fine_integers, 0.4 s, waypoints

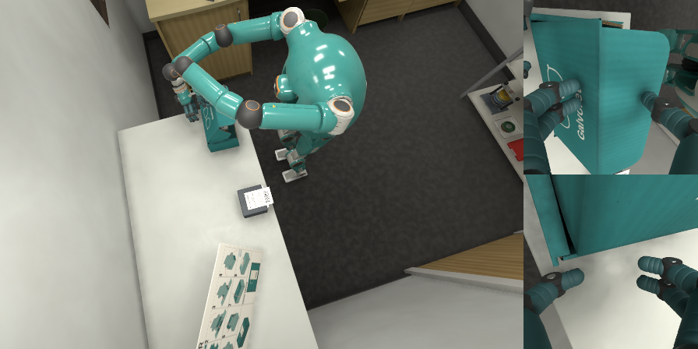R 568 -107 43, -13 50 -86, 16 87 48, 55, tips 0 -37 134, 12 35 135, -12 35 136. L 447 -65 197, -30 1 -96, -95 5 30, 66, tips 0 42 142, 12 -41 143, -12 -41 143. Base. Camera 430 604 1145, -7 -28 -96, -96 29 -1
56821,-10739,4318,-1759,-28703,-7536,5498,0,-3665,13446,1152,3547,13540,-1151,3540,13569,44686,-6489,19669,20036,-21198,-3189,6600,0,4210,14153,1152,-4122,14289,-1152,-4078,14272,0,0,0

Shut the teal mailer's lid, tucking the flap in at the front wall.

56090,-10736,4302,-1768,-28705,-7553,5509,0,-3648,13422,1152,3580,13546,-1152,3613,13505,45108,-6480,19459,19718,-21004,-3583,6592,0,4210,14227,1152,-4141,14294,-1151,-4103,14195,-6,4,0
